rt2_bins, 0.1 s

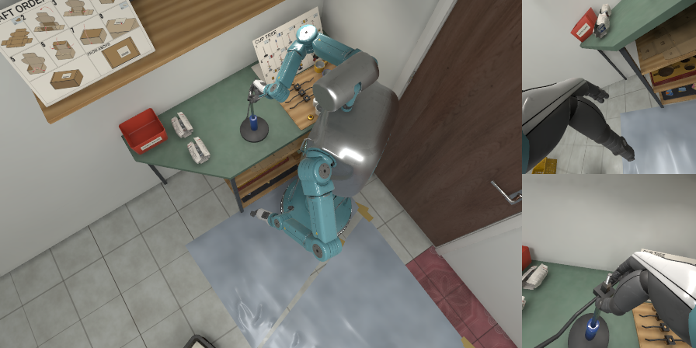R 471 -69 1106, 37 28 -88, 65 -76 3, 17, tips 15 25 124, 15 69 125, 6 45 62. L 189 360 800, 0 0 -100, -100 0 0, 96, tips 15 12 123, 21 -106 124, 4 -106 125. Base. Camera -52 740 2586, 19 -31 -93, -89 -46 -3

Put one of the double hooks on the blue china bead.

0 128 128 113 128 128 128 250 128 128 128 128 128 128 128 128 128 128 128 128 128 128 128 0 128 128 128 128 128 128 128 128 128 128 128 128
